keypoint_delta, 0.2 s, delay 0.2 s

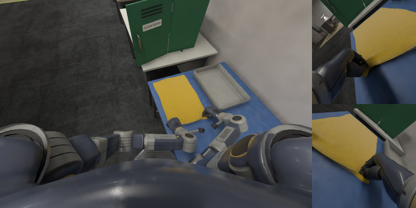R 345 700 276, -8 99 8, -33 -10 94, 0, tips 13 65 114, 21 45 123, 4 43 122, -12 46 121, -27 49 109. L 127 700 204, 1 99 12, 33 11 -94, 0, tips 16 -55 118, 22 -58 126, 5 -45 120, -12 -50 121, -28 -52 109. Base. Head 0 62. Camera 716, 0 88 47, 100 0 0

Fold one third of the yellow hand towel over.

R501499498500501499500501499t502485506i500503499m500507501r500508500l499508500 L501499498500501499500501499t500506501i499508497m499491504r500494500l501495500 B500500500 E500499
